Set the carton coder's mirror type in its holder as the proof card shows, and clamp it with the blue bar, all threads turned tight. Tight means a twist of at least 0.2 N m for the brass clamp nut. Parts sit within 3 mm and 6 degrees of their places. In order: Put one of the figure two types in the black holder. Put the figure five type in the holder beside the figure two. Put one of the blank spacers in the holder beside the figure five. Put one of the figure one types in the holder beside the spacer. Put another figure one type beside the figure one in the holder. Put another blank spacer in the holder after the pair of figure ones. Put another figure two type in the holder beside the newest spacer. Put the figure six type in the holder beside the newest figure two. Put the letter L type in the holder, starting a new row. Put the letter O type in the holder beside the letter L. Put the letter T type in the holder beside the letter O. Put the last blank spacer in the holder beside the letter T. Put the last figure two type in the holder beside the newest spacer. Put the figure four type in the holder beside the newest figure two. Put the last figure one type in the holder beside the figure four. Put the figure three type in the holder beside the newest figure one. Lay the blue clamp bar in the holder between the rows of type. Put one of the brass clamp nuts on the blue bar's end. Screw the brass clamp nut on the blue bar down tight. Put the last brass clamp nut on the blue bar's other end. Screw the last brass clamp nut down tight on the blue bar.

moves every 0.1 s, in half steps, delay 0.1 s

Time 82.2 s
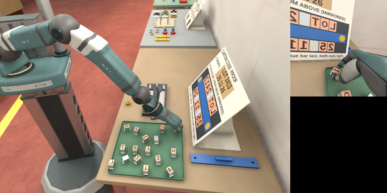C539 R529655394530591530570500429006t515532625i516561626m506544571e430548415

R492508497523528470500
R492508497523526468500
R492510499522524465500
R494508500520520465500
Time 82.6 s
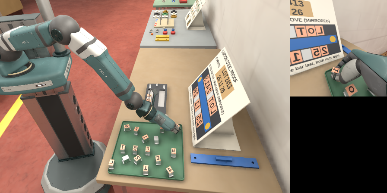C539 R529656394554576535554500416006t516532625i516561626m506544571e430549414

R496506501514512477500
R498504499
hold
hold
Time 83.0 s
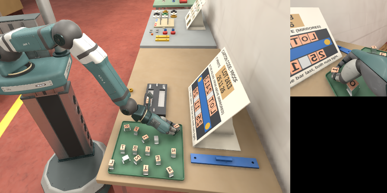C539 R528656394569563536546500411006t516532625i516561626m506544571e431552414

Rt500502500i500498500
Rt500501500i500500501
Rt500498500i500502500
Rt500496499i500504499
Rt500492500i500508499m500500501
Rt499494500m500500502
Rt499497500i499504500
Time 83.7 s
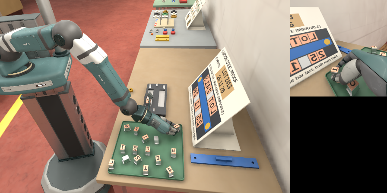C539 R528657394569563536546500411012t516527624i516565626m506544571e431552414

Rm500500502
R500492500m500500502
R500482500
R500472500491494501500t500498500i500501500
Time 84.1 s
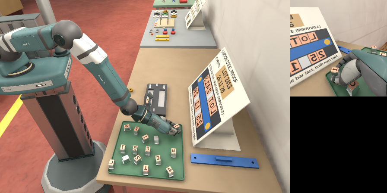C539 R528656394569563536546500411017t515525624i515569626m506543573e431552414

R502468501477486507500
R503474503463476515500t500499500
R505482504454470518500
R505492504448466518500
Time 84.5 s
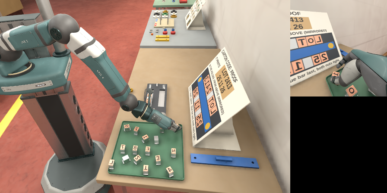C539 R529651394563571532554490416019t515523624i515570626m506544574e430547414

R504494506448464518500
R504496506447464520500
R504496508447462520500
R504496508448462518500
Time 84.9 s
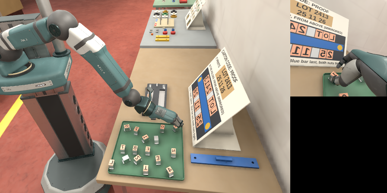C539 R529650394545588516575472440019t515523624i515570626m506544574e429544415

R504496508450462517500
R504498508450462517500
R502500507450460517500
R502500507450460517500
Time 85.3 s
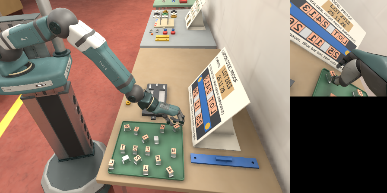C539 R529650395532594492591467475019t515523624i515570626m506544574e429543417

R502500507450460517500
R499502508450460517500
R499502508450458517500
R499502508451458515500
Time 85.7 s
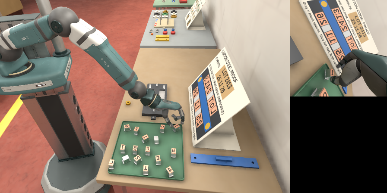C539 R529650395527590467596476513019t515523624i515570626m506544574e430543419

R498502506451458513500
R497510503460466512500
R497522501474478508500
R499526502488490504500
